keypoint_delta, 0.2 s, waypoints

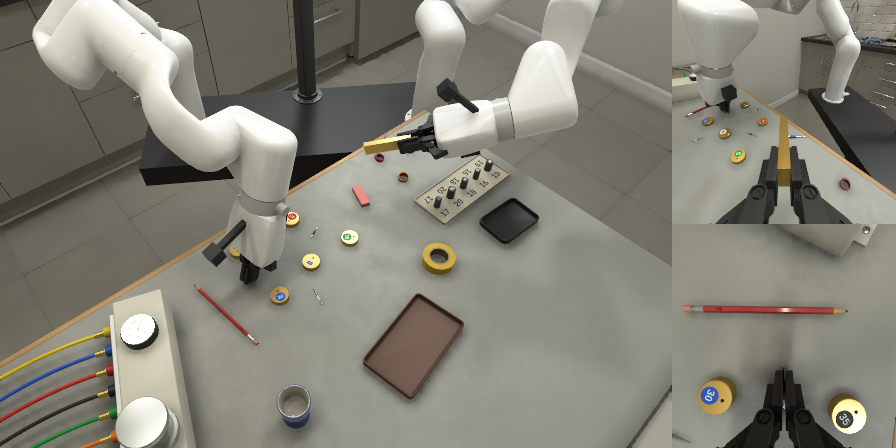R -155 728 484, -23 94 -26, -75 0 66, 3. L 144 589 682, -94 34 5, 5 0 100, 11. Camera 757, 0 77 63, 100 0 0

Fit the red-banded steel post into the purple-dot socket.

R501483501499502505504501498 L500500500500499489501499510
